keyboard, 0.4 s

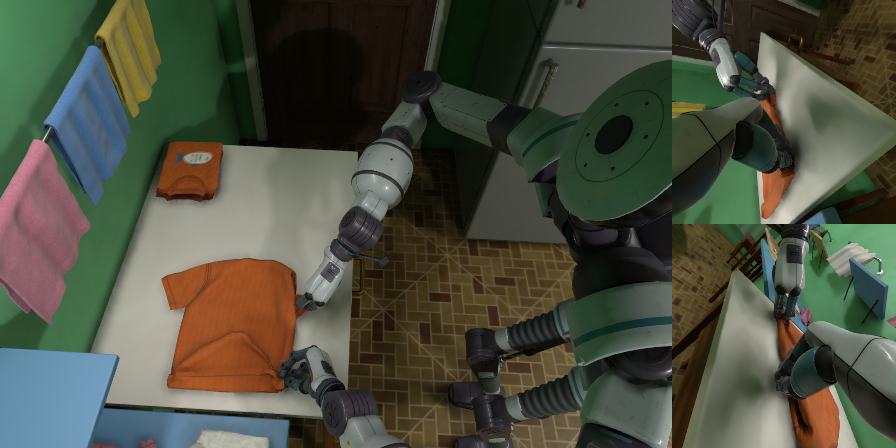R -57 1158 590, -42 91 3, -47 -19 -86, 0, tips 20 47 154, 30 62 155, 6 61 155. L -92 1159 395, -70 71 4, -6 0 -100, 0, tips 21 -50 154, 30 -61 154, 6 -63 156. Base. Camera 1963, 1 81 59, 100 -1 0

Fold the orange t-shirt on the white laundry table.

R> d1 r3 e1 thumb 0 4 -2 index 0 -2 -1 middle 0 -1 0 L> d1 r3 s1 q1
